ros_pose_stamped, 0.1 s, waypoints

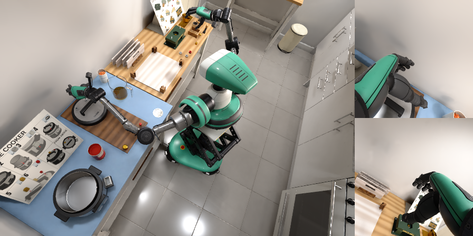R 519 -146 1226, 47 18 -86, 81 31 50, 77, tips 15 1 124, 21 92 126, 4 93 125, -13 93 121, -27 93 108. L 648 612 1026, 73 -32 -60, -41 -91 -2, 95, tips 15 8 124, 21 -102 125, 4 -101 125, -13 -102 122, -28 -100 105. Base. Camera -161 721 1986, 26 -39 -88, -66 -74 13
right_pose: {position: {x: 0.5189, y: -0.1464, z: 1.2260}, orientation: {x: 0.549, y: 0.794, z: 0.214, w: 0.149}}
right_gripper: {position: 0.0765}
right_thumb: {thumb_x: 0.0146, thumb_y: 0.0010, thumb_z: 0.1245}
right_index: {index_x: 0.0212, index_y: 0.0924, index_z: 0.1255}
right_middle: {middle_x: 0.0044, middle_y: 0.0927, middle_z: 0.1255}
right_ring: {ring_x: -0.0126, ring_y: 0.0927, ring_z: 0.1215}
right_little: {little_x: -0.0275, little_y: 0.0927, little_z: 0.1079}
left_pose: {position: {x: 0.6478, y: 0.6124, z: 1.0256}, orientation: {x: 0.875, y: -0.192, z: 0.437, w: 0.087}}
left_gripper: {position: 0.0946}
left_thumb: {thumb_x: 0.0150, thumb_y: 0.0081, thumb_z: 0.1242}
left_index: {index_x: 0.0209, index_y: -0.1016, index_z: 0.1255}
left_middle: {middle_x: 0.0037, middle_y: -0.1014, middle_z: 0.1253}
left_ring: {ring_x: -0.0127, ring_y: -0.1016, ring_z: 0.1221}
left_little: {little_x: -0.0279, little_y: -0.1000, little_z: 0.1046}
base: {forward: 0.0000, left: 0.0000, turn_left: 0.000}

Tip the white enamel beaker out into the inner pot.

right_pose: {position: {x: 0.5193, y: -0.1468, z: 1.2259}, orientation: {x: 0.553, y: 0.793, z: 0.209, w: 0.146}}
right_gripper: {position: 0.0760}
right_thumb: {thumb_x: 0.0147, thumb_y: 0.0011, thumb_z: 0.1245}
right_index: {index_x: 0.0212, index_y: 0.0921, index_z: 0.1255}
right_ring: {ring_x: -0.0125, ring_y: 0.0921, ring_z: 0.1220}
right_little: {little_x: -0.0282, little_y: 0.0936, little_z: 0.1074}
left_pose: {position: {x: 0.6889, y: 0.5486, z: 0.9636}, orientation: {x: 0.827, y: -0.283, z: 0.459, w: 0.161}}
left_gripper: {position: 0.0951}
left_thumb: {thumb_x: 0.0150, thumb_y: 0.0080, thumb_z: 0.1243}
left_index: {index_x: 0.0209, index_y: -0.1012, index_z: 0.1254}
left_middle: {middle_x: 0.0037, middle_y: -0.1016, middle_z: 0.1253}
left_ring: {ring_x: -0.0127, ring_y: -0.1018, ring_z: 0.1221}
left_little: {little_x: -0.0279, little_y: -0.1010, little_z: 0.1038}
base: {forward: -0.0004, left: 0.0005, turn_left: 0.001}
